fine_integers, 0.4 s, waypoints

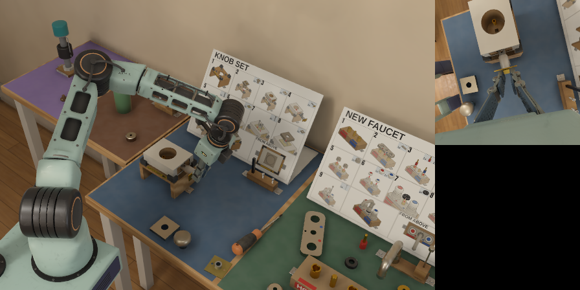R 479 -124 900, 7 35 -94, 97 -22 -1, 15. Base. Camera -475 -615 1963, 68 31 -66, 42 -91 1
47886,-12393,90047,-22563,-17958,-4052,1498,0,0,0

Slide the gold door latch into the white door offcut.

47649,-12259,90378,-22562,-17964,-4056,0,1,2,0
